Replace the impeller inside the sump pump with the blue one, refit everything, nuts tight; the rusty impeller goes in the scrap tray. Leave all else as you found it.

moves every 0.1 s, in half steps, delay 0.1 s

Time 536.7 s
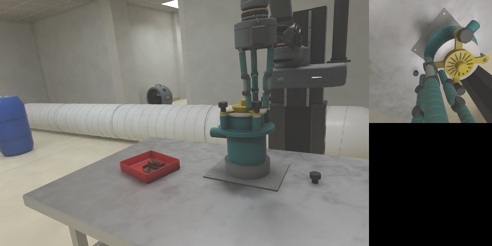C514 R545528406500600501416500554033e573426449

R500500500498382499500
R500500500501382498500
R500500500501384498500
R500500500498382499500
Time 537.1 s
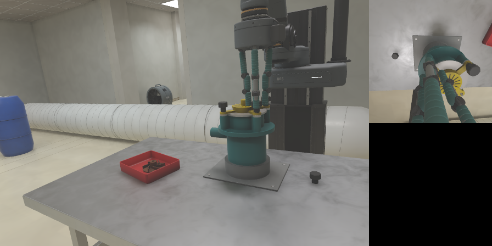C514 R545528406500600501405500468033e571426451

R500500500498382499500
R500500500500384500500
R498500499500384500500
R498500499501386498500
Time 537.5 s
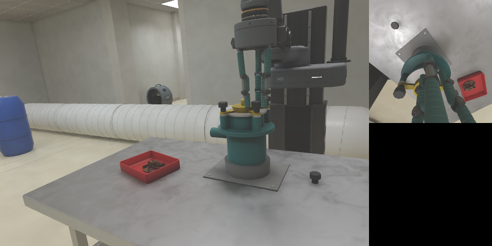C514 R545528406499600500464500407033e569426452

R500500500499404497500
R500500500498430499500
R500500500500460500500
hold
